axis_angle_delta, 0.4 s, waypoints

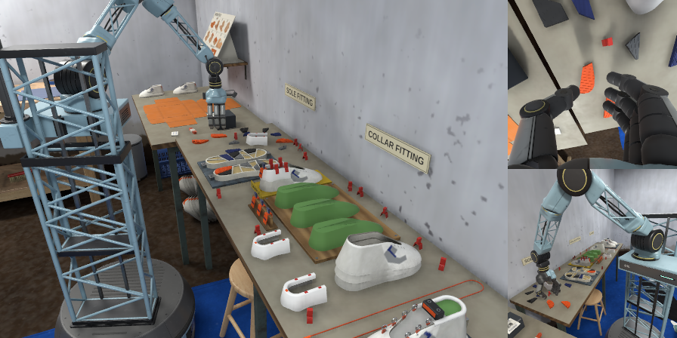R 510 -437 82, -1 1 -100, -100 0 1, 44, tips 0 -35 176, 30 33 178, 0 33 178, -30 33 179. Base. Camera -1347 -595 717, 90 -1 -44, -2 -100 -3

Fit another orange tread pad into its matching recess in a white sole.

position: 1.1 0.4 -6.1; rotation: -0.08 -0.09 -0.99 3.5; gripper: 4.4; thumb: 0.0 0.0 0.0; index: 0.0 0.0 0.0; middle: 0.0 0.0 0.0; ring: 0.0 0.0 0.0
base: 0.0 0.0 0.0
